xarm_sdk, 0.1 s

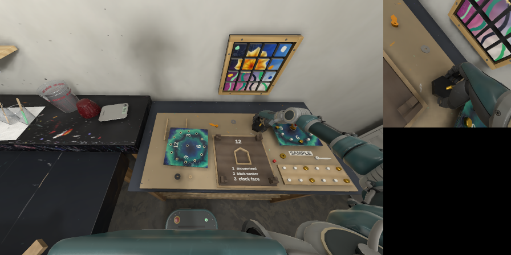R 581 -400 832, 0 0 -100, 94 33 0, 54, tips 15 10 124, 21 79 125, 4 79 126, -12 79 122, -28 79 109. Base. Head 0 54. Camera 126 -6 1441, 59 0 -81, 0 -100 0
arm.set_servo_cartesian([580.7, -400.4, 831.8, 179.9, 0.0, 109.6])
arm.set_gripper_position(481)
arm.move_thumb(15.0, 9.6, 124.2)
arm.move_index(21.2, 79.1, 125.4)
arm.move_middle(3.9, 78.7, 125.7)
arm.move_ring(-12.3, 78.7, 121.6)
arm.move_little(-27.9, 78.8, 109.2)
base.move(0.0, 0.0, 0.0)
head.move(0.1, 54.0)

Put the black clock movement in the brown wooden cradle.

arm.set_servo_cartesian([580.9, -400.4, 831.7, 179.9, 0.0, 109.6])
arm.set_gripper_position(330)
arm.move_thumb(16.0, 27.6, 122.2)
arm.move_index(21.2, 72.1, 124.4)
arm.move_middle(3.9, 77.7, 124.7)
arm.move_ring(-12.3, 75.1, 121.6)
arm.move_little(-27.9, 77.5, 109.2)
head.move(0.1, 53.9)
